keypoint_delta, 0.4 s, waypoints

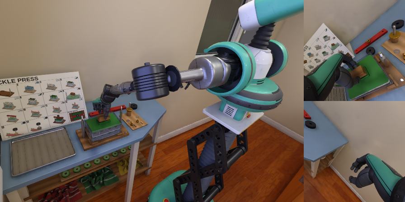R 339 564 1194, 0 100 0, -77 0 64, 18, tips 15 30 125, 24 63 125, 6 63 126, -10 40 66, -21 39 60. L -176 581 747, -1 100 -6, 61 -4 -79, 25, tips 15 -26 124, 24 -65 125, 6 -66 125, -10 -43 56, -22 -42 51. Base. Camera 718, 8 52 85, 99 -15 0

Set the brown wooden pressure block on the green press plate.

R500500500503500498496500503t500499500m500501500r500500500l500500500 L501510490491502524508498501t502481495i498510497m500508497r500500500l500500500 B500500500
